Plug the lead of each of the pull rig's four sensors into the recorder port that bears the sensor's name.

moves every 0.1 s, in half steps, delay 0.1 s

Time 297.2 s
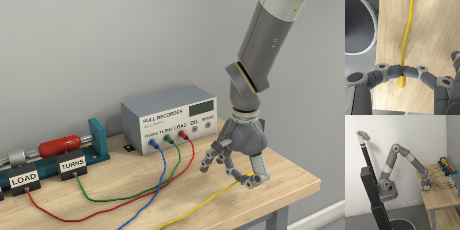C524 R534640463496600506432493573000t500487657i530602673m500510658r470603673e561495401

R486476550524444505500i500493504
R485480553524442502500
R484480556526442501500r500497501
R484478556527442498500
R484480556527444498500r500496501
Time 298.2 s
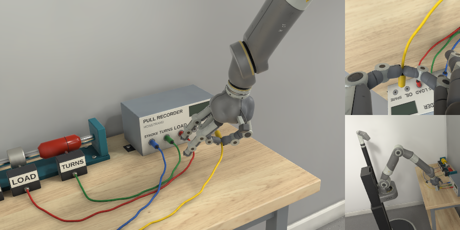C524 R523634499476595520405482475000t500487657i530595677m500510659r470594676e574501421

R478522580478464506500
R479524578481466507500
R480528565483472507500
R482532552487478505500
R485526534493486504500
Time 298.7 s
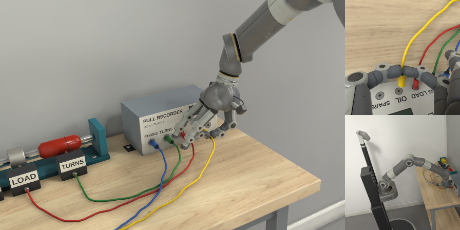C524 R518641517470595494417471452000t500487657i530595677m500510659r470594676e576524445

R491518519498492504500
R497508506
hold
hold
hold
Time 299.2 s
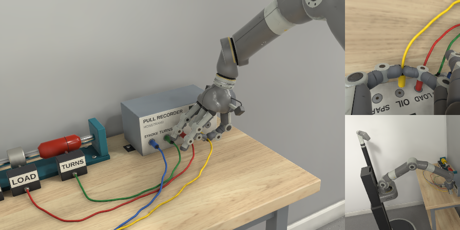C524 R516643519469595492419469450000t500487657i530595677m500510659r470594676e576529448

R499498505497500499500
R497496511496500498500
R497496515495498496500
R496496516495498496500
R495500515
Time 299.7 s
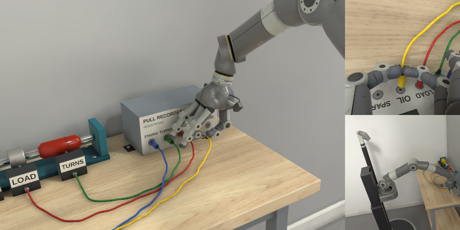C524 R516642523471595488419469450000t500487657i530595677m500510659r470594676e574534450

R494500513
R493498511
R491496512500500500500
R489496516m500469477
R487496517
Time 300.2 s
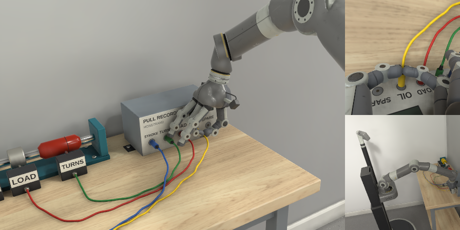C524 R514643525472595487419469451000t500488657i530595677m500510659r470594676e572538452

R486496520
R487494522
Rt500520486m500468476
hold
hold
R494498510
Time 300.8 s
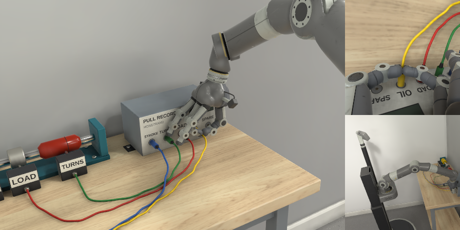C524 R514642526472595487419469451000t500488657i530595677m500510660r470594676e571539452

R497498506
R498500501
R501500497
hold
hold
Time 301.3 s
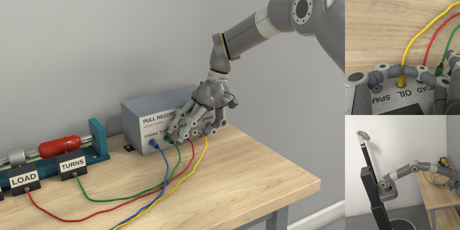C524 R514642526471595488419469450000t500488658i530595677m500510660r470594676e572537452

hold
hold
Rt500519487i500503498m500471478r500503499
Rt500509494i500514492m500484489r500512494
Rt500497499i500517491m500502498r500522488
